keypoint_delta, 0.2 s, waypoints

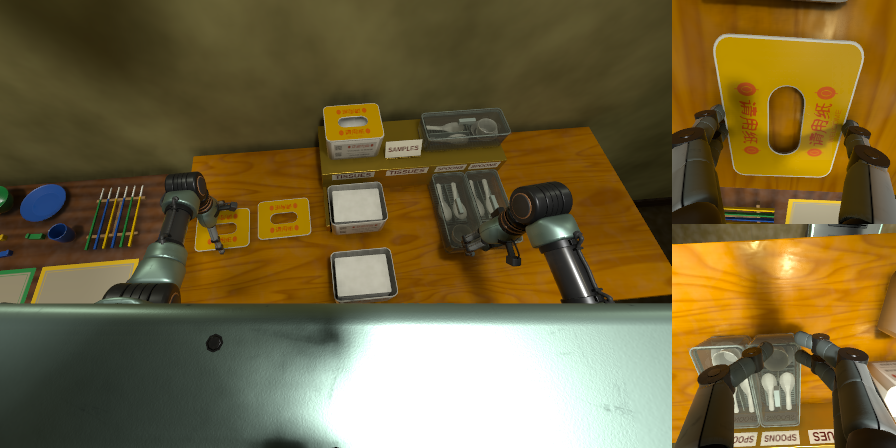R 360 689 249, -1 100 0, -99 -1 -10, 23, tips 0 -20 146, 12 19 147, -12 19 147. L -352 818 362, 0 100 0, 11 0 -99, 126, tips 0 74 146, 12 -70 147, -12 -70 147. Base. Head 0 65. Camera 834, 0 91 42, 100 0 0

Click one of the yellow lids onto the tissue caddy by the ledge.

R500500500495500500504500501t500499500i500500500m500500500 L500492499501500514500500485t500490504i500508502m500507502 B500500500
